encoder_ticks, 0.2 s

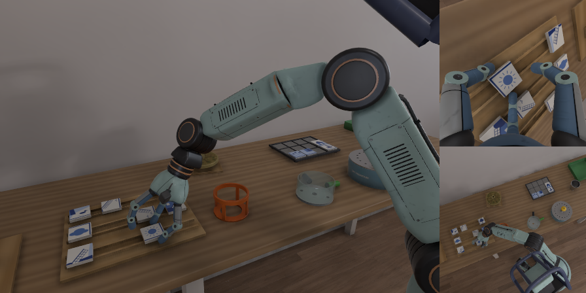R joints -17 14 94 33 43 -14, 539 261 823, 20 51 -84, 96 6 26, 71, tips 0 -43 147, 38 22 147, -37 22 147. Torso joints 27. Base. Camera 54 561 1260, 60 -70 -39, -77 -64 -2
1860,2206,3119,2429,2533,1889,71,0,-43,147,38,22,147,-37,22,147,27,0,0,2048

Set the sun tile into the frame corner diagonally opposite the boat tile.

1860,2209,3122,2432,2528,1885,71,0,-44,147,38,21,147,-37,22,147,27,0,0,2048
